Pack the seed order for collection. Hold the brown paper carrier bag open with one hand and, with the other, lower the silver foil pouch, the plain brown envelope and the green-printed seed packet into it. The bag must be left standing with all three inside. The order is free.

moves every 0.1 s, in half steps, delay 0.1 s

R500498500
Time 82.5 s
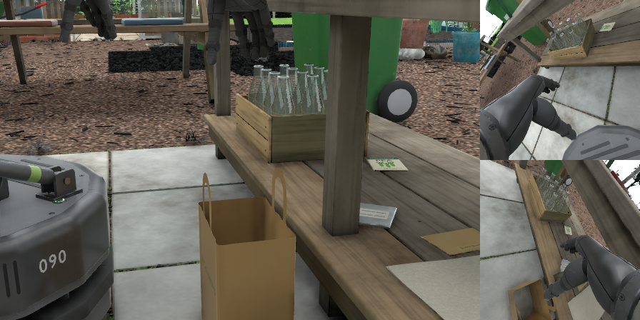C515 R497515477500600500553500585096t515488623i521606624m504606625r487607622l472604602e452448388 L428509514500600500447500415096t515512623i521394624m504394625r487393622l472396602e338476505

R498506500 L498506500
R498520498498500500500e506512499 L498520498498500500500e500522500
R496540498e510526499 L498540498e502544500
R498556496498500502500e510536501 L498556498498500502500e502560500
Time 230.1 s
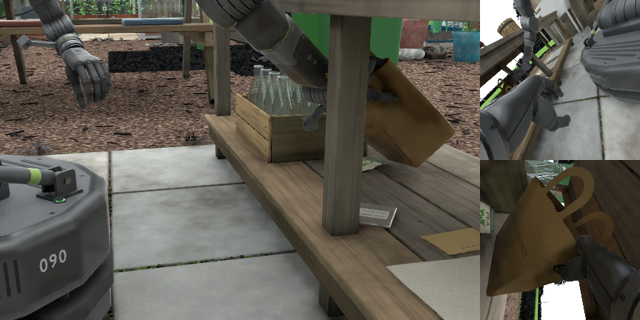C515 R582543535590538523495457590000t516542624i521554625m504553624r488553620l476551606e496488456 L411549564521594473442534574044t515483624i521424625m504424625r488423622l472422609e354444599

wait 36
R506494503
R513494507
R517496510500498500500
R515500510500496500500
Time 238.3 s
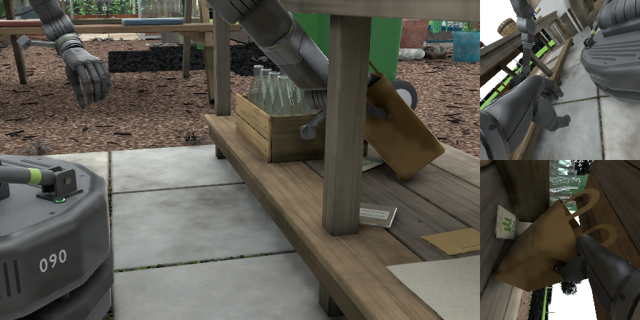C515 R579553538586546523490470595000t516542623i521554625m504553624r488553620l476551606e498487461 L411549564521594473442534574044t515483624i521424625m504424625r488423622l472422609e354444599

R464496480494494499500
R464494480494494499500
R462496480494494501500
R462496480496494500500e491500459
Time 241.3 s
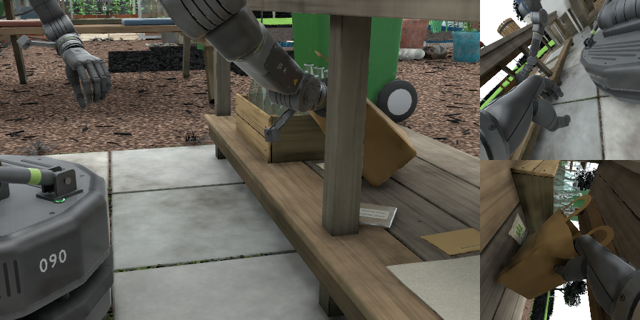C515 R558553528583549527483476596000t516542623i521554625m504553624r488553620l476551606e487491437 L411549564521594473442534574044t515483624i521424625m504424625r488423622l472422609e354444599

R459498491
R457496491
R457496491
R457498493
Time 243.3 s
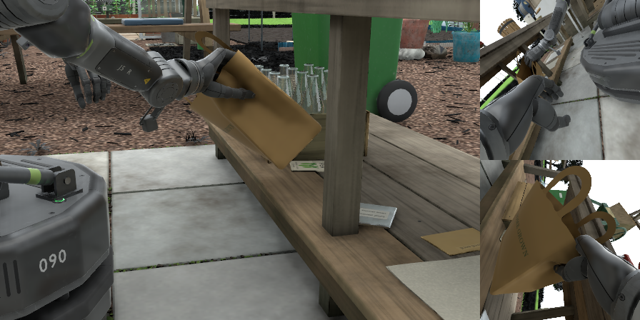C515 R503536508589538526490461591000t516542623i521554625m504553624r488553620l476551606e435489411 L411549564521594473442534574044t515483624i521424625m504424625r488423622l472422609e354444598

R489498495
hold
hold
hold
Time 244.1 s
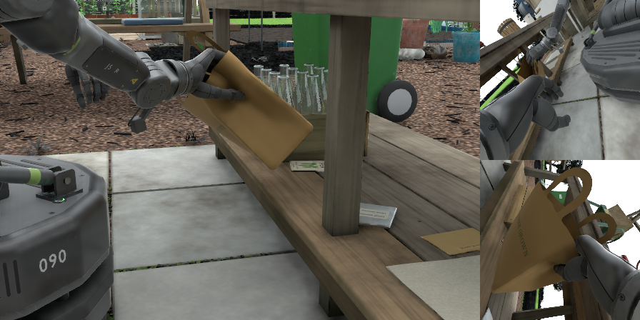C515 R500537507589538526490461591000t516542623i521554625m504553624r488553620l476551606e433487410 L411549564521594473442534574044t515483624i521424625m504424625r488423622l472422609e354444598

hold
hold
hold
hold
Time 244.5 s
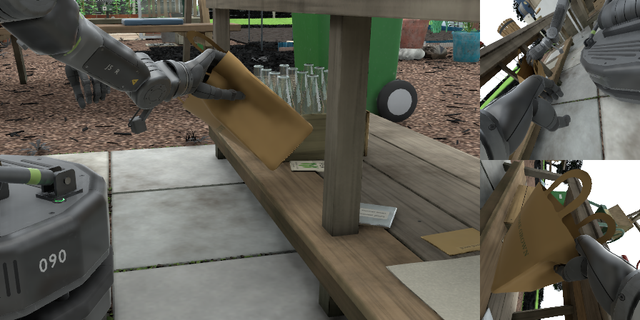C515 R500537507589538526490461591000t515542623i521554625m504553624r488553620l476551606e433488410 L411549564521594473442534574044t515483624i521424625m504424625r488423622l472422609e354444598

hold
hold
hold
hold
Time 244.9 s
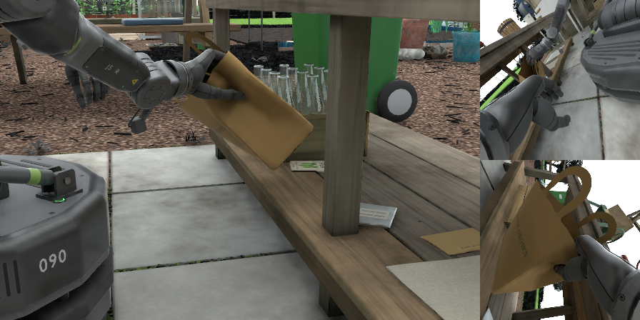C515 R500537507589538526490461591000t515542623i521554625m504553624r488553620l476551606e433487410 L411549564521594473442534574044t515483624i521424625m504424625r488423622l472422609e354444598

hold
hold
hold
hold
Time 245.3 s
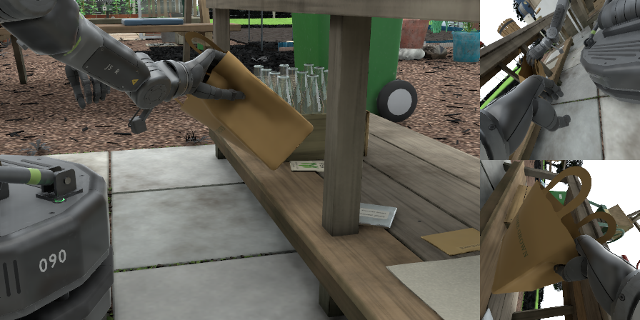C515 R500537507589538526490461591000t515542623i521553625m504553624r488553620l476551606e433487410 L411549564521594473442534574044t515483624i521424625m504424625r488423622l472422609e354444598

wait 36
R490498497495498507500
R477500494487494513500
R467500492480492520500
R461502490476492523500
R457502491475490525500
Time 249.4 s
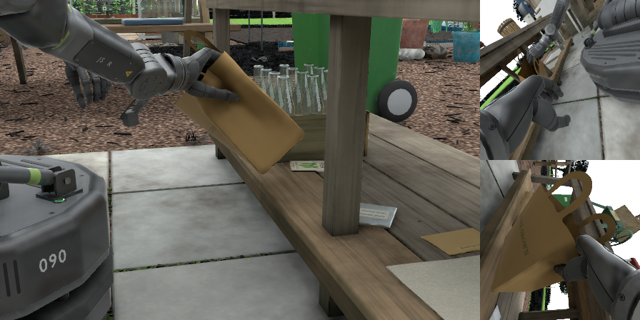C515 R496537507584547526490467594000t515542623i521553625m504553624r488553620l476551606e428485409 L411549564521594473442534574044t515483624i521424625m504424625r488423622l472422609e354444598

R457504491477488527500
R463510492479486528500
R467518494481486530500e474502519
R473524495485484532500e514508498
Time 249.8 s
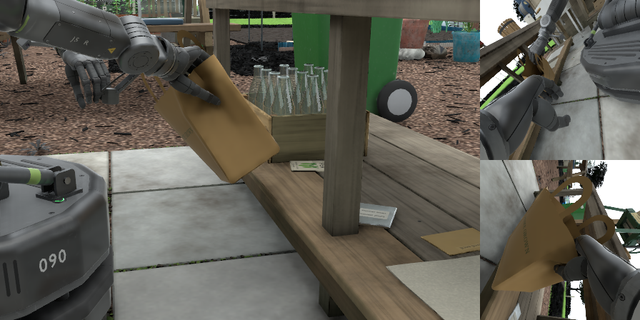C515 R487539505572565523487480597000t515542623i521553625m504553624r488553620l476551606e412483414 L411549564521594473442534574044t515483624i521424625m504424625r488423622l472422609e354444598

R477528496490484533500e546510481
R480530498492484533500e566510475
R478532498492482533500e581510471
R477540496490482533500e601508467
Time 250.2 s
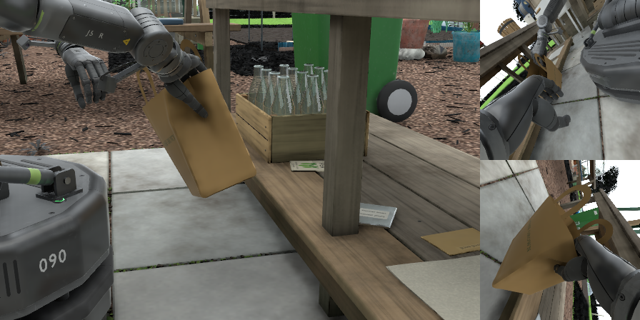C515 R482546504553581523481485597000t515542623i521553625m504553624r488553620l476551606e418484412 L411549564521594473442534574044t515483624i521424625m504424625r488423622l472422609e354444598

R478550498489482531500e617506471
R480560498489482529500e615506485
R480566500491480529500e603510503
R482562500493482527500
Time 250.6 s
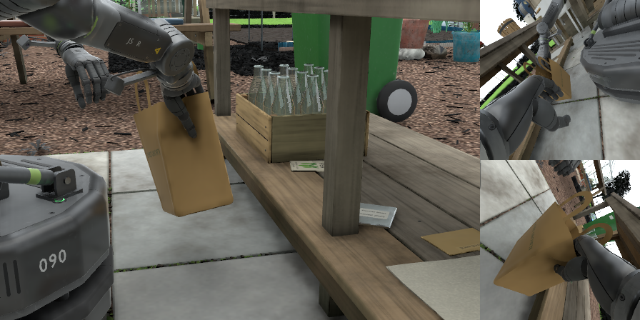C515 R476556504531592522471487595000t515542623i521553625m504553624r488553620l476551606e439486406 L411549564521594473442534574044t515483624i521424625m504424625r488423622l472422609e354444598

R484556500494484521500
R488542499494488517500
R492532499495492513500
R496516498
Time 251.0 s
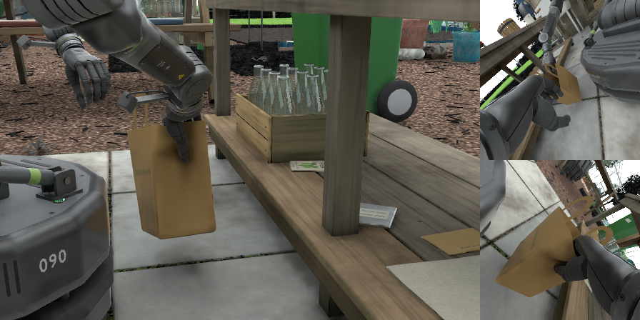C515 R473568504514597520463486592000t515542623i521553625m504553624r488553620l476551606e454488409 L411549564521594473442534574044t515483624i521424625m504424625r488423622l472422609e354444598

R498504500500498502500
R498498500
hold
hold
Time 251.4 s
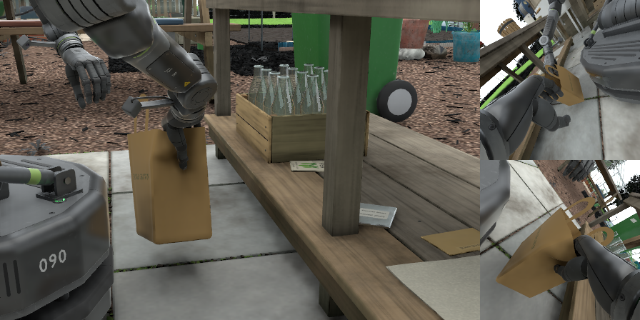C515 R472570504511598519462486591000t515542623i521553625m504553624r488553620l476551606e456488410 L411549564521594473442534574044t515483624i521424625m504424625r488423622l472422609e354444598

hold
hold
hold
hold
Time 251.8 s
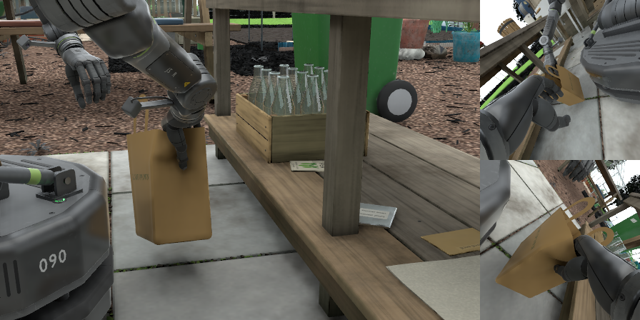C515 R472570504511598519462486591000t515542623i521553625m504553624r488553620l476551606e456488410 L411549564521594473442534574044t515483624i521424625m504424625r488423622l472422609e354444598

hold
hold
hold
hold
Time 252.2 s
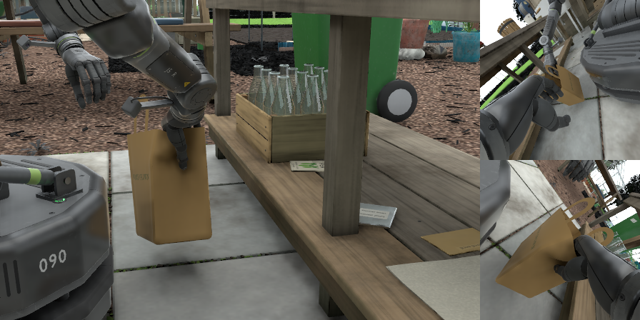C515 R472570504511598519462486591000t515542623i521553625m504553624r488553620l476551606e456488410 L411549564521594473442534574044t515483624i521424625m504424625r488423622l472422609e354444598

hold
hold
hold
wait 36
R487502511498494502500
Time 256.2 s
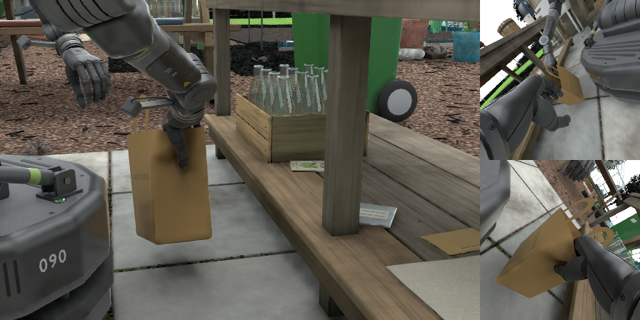C515 R472570504511597519462486591000t515542623i521553625m504553624r488553620l476551606e456488410 L411549564521594473442534574044t515483624i521424625m504424625r488423622l472422609e354444598

R476504523496486502500
R468508534496482504500
R466508534496480504500
R462508536496480504500
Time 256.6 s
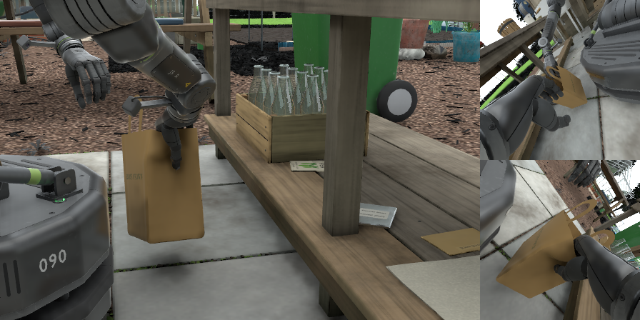C515 R467572509507598518454487588000t515542623i521553625m504553624r488553620l476551606e458491414 L411549564521594473442534574044t515483624i521424625m504424625r488423622l472422609e354444598

R464508536496480504500
R468516534496482504500
R473522531496484502500e503524546
R482526520494490503500e496520539
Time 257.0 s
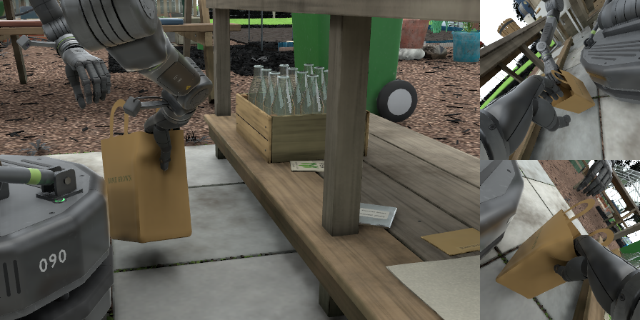C515 R460575516502599516443488581000t515542623i521553625m504553624r488553620l476551606e460495422 L411549564521594473442534574044t515483624i521424625m504424625r488423622l472422609e354444598

R493526509
R504526485
R510528465
R513528452
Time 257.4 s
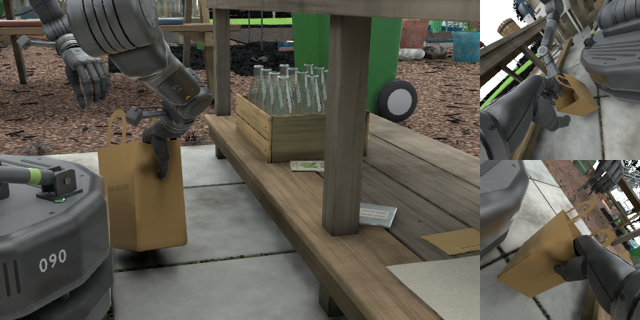C515 R459581516501599514441489580000t515542623i521553625m504553624r488553620l476551606e460498427 L411549564521594473442534574044t515483624i521424625m504424625r488423622l472422609e354444598

R511530453
R511530456
R511532458
R510530463
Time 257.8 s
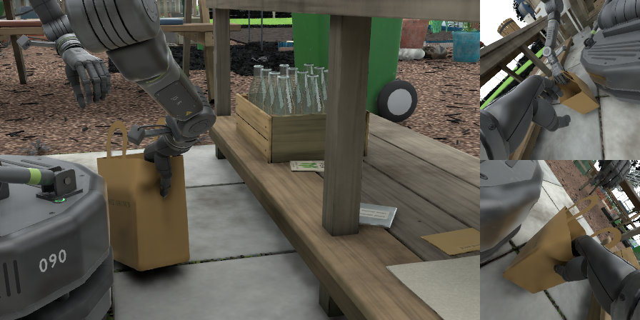C515 R461586508500599514441489580000t515542623i521553625m504553624r488553620l476551606e461496424 L411549564521594473442534574044t515483624i521424625m504424625r488423622l472422609e354444598

R509526471
R504514483
hold
hold
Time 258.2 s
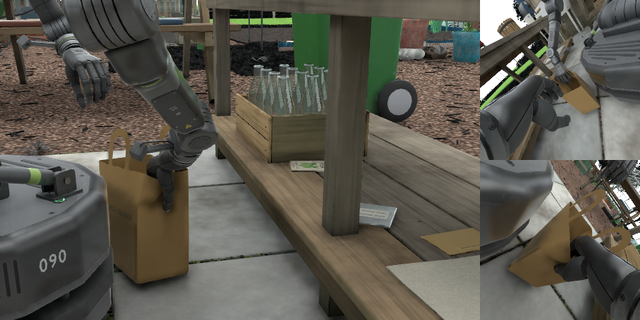C515 R463592502501599514441489580000t515543623i521554625m504553624r488553620l476551606e461496423 L411549564521594473442534574044t515483624i521424625m504424625r488423622l472422609e354444598

R500498500
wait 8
R500502500t500493501i500504501m500504501r499505501l497509503
R500506500t500486501i499511501m500511501r499511501l497514503
Rt500479501i499518500m500516501r500510501l497517503
Rt500481500i500518500m500516500r500512500l499517501
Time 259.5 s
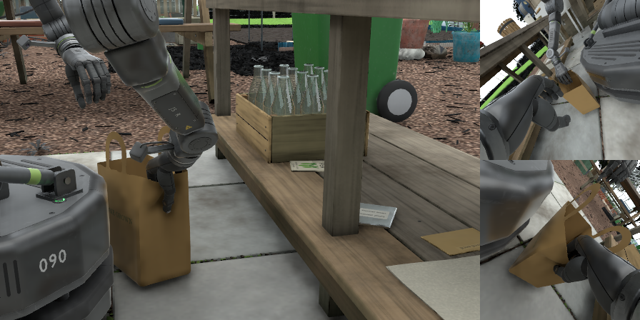C515 R463592502501599514441489580005t515537624i521558625m504557625r487558621l473559608e461496424 L411549564521594473442534574044t515483624i521424625m504424625r488423622l472422609e354444598

R498494500t500483500i500516500m500517500r500513501l500513501
R498490500498500500500i500510500r500513501l500512500
R500472498r500512500l500509500
R500452498496500500500l500505499
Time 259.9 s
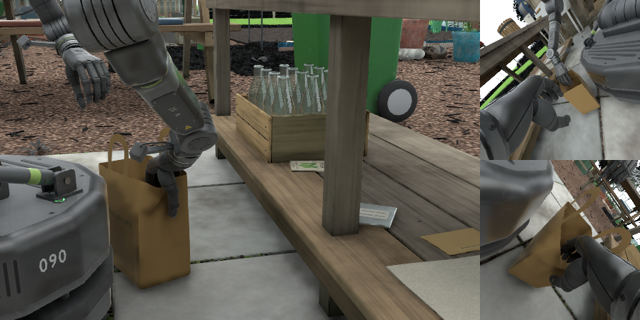C515 R463592502501599514441489580048t515515624i521578625m504578625r487574622l473578610e461496423 L411549564521594473442534574044t515483624i521424625m504424625r488423622l472422609e354444598

R500422500494500499500
R500400502490502499500r500501500e517470458
R508384499488508499500e511468454
R519382490488518501500e505466455
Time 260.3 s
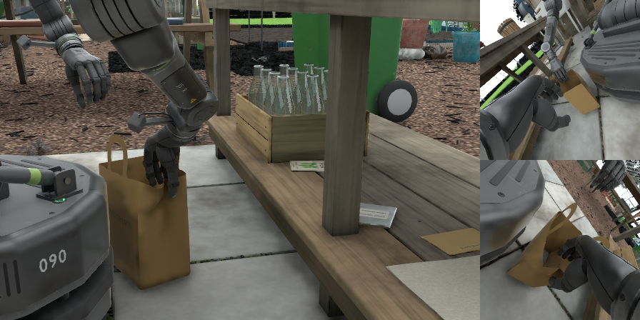C515 R463578502501600509441493580052t515513624i521580625m504580625r487581621l473582609e464491416 L411549564521594473442534574044t515483624i521424625m504424625r488423622l472422609e354444598

R545394475486536500500e492464451
R568416458484552500500e474466451
R577446435486562500500
R577468417488564501500
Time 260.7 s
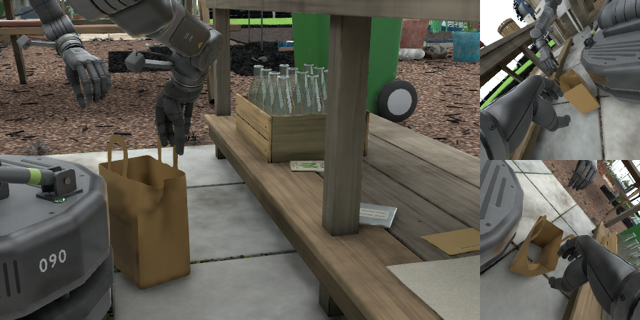C515 R471557497502600499460501592052t515513624i521580625m504580625r487581622l473583609e462484406 L411549564521594473442534574044t515483624i521424625m504424625r488423622l472422609e354444598

R574490401492564501500
R569502396494562501500e435462459
R566510390496560500500e436466467
R566512388496558500500e437472475 L502500496
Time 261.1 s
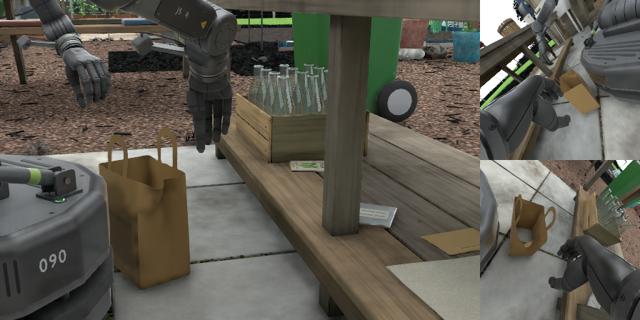C515 R483554482499600494496506600052t515513624i521580625m504580625r487581622l473583609e452475396 L411549564521594473442534574044t515483624i521424625m504424625r488423622l472422609e354444598

R566512390494556499500e450480485 L516510480e506518495
R567512396494556499500 L532520462e509538489
R576520403496554500500 L546530447500502500500e512556481
R585530414496548502500 L555536437e515566476
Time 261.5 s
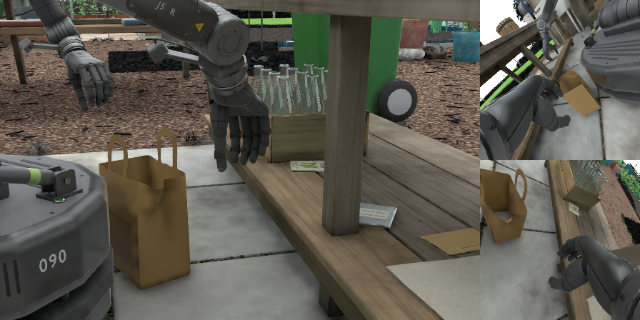C515 R498556457496600491540510591052t515513624i521580625m504580625r487581622l473583609e442471392 L414552560521594473442534574044t515483624i521424625m504424625r488423622l472422609e355448597

R594538423496544502500 L559538433e527566471
R595540429496540502500 L557538435e539558470
R589538434496538500500 L552532444
R582534439496536500500 L545530449
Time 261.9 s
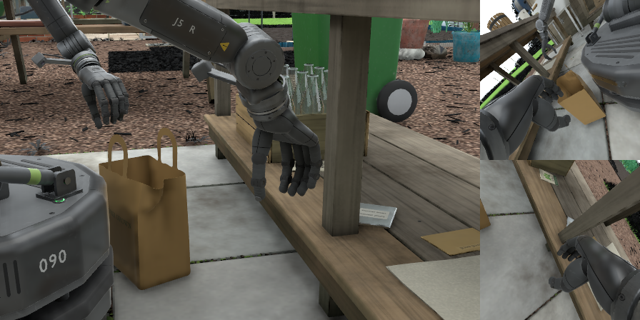C515 R516563441490599491567513574052t515513624i521580625m504580625r487581622l473583609e446475395 L425559548520594473443534575044t515483624i521424625m504424625r488423622l472422609e361460592

R571530448496532500500 L534522460500502498500
R562524457496526500500 L525514471
R548518464498520500500 L512506485
R537512472498514500500
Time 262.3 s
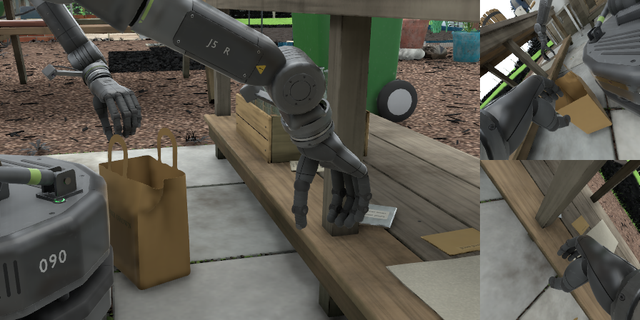C515 R530570430487599492581515556052t515513624i521580625m504580625r487581622l473583609e454479400 L432565539520594473444534575044t515483624i521424625m504424625r488423622l472422609e368466587

R520506484498508500500 L500498500
hold
R500498500500500498500
hold
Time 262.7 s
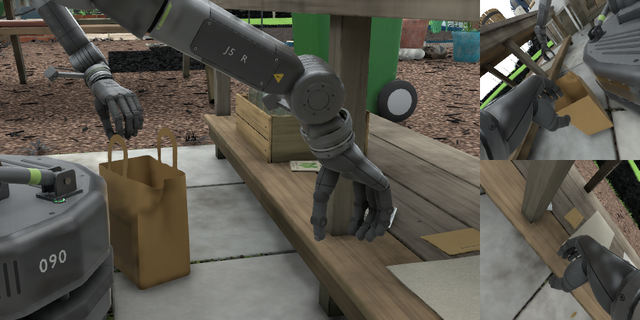C515 R535572426486599492585516551052t515513624i521580625m504580625r487581622l473583609e458481402 L433565538520594473443534575044t515483624i521424625m504424625r488423622l472422609e368467587

hold
hold
Rt504502501i501504500m500501500
Rt528516499i502520498m500512502r500504501l500501500
Rt549539487i503540491m500538499r499516500l497509498
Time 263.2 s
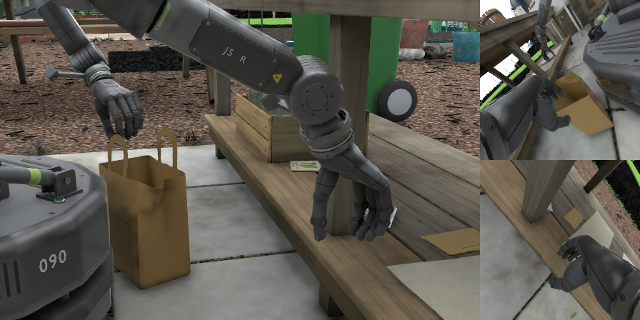C515 R535572426487599492585516551052t516514624i521581625m504580625r487581622l473583609e458481402 L433565538520594473443534575044t515483624i521424625m504424625r488423622l472422609e368467587

Rt549560469i505553476m500558487r497539494l493521492
Rt521568456i504541475m500556476r496553480l490530485
Rt492555461i503521483r496544477l491527483
Rt485531477i501508491r498523483l495516488
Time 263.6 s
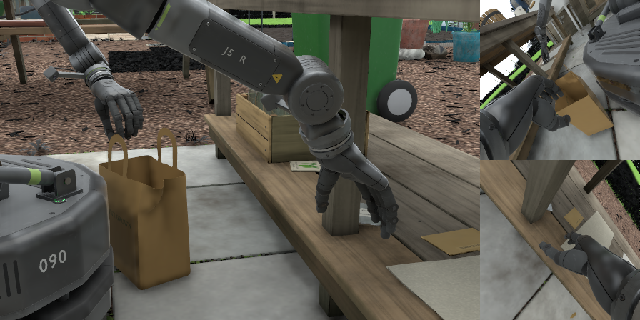C515 R535572426487599492585516551050t574572597i526635605m504638615r485620616l466603602e458481402 L433565538520594473443534575044t515483624i521424625m504424625r488423622l472422609e368467587

Rm501505495r499509491l498506494
Rt494504498l499504496
Rt496502500i500501500l500502498
Ri500500501l500501498
